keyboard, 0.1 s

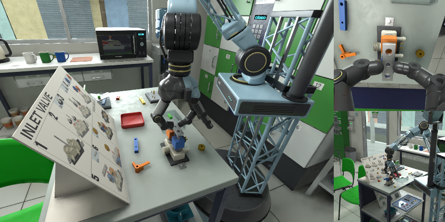R 38 311 438, 0 100 0, 94 0 35, 14, tips 0 -22 158, 30 107 170, 0 16 160, -30 107 171. Camera 427, 1 50 86, 100 -2 0

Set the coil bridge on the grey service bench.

> x14 index 0 -3 2
